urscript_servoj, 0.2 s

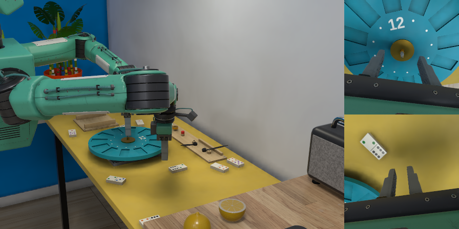R joints 108 53 -119 116 -87 72 89, 517 -264 846, 0 0 -100, -49 -87 0, 21. L joints 92 20 -98 107 89 -82 -114, 496 -2 851, 0 0 -100, -37 -93 0, 65. Torso joints 540. Base. Camera -94 -1458 1461, 44 83 -33, 88 -47 0
servoj([1.8789, 0.9205, -2.0759, 2.0184, -1.5162, 1.2594, 1.5538]) # right
rq_move(205) # right
servoj([1.6028, 0.3425, -1.7098, 1.8653, 1.5570, -1.4343, -1.9968]) # left
rq_move(105) # left
set_torso([0.540])
set_base([0.000, 0.000, 0.0000])

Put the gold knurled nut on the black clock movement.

servoj([1.8786, 0.9198, -2.0759, 2.0174, -1.5159, 1.2595, 1.5535]) # right
servoj([1.6140, 0.3557, -1.6888, 1.8028, 1.5818, -1.4574, -1.8301]) # left
rq_move(126) # left
set_base([0.000, 0.000, -0.0001])
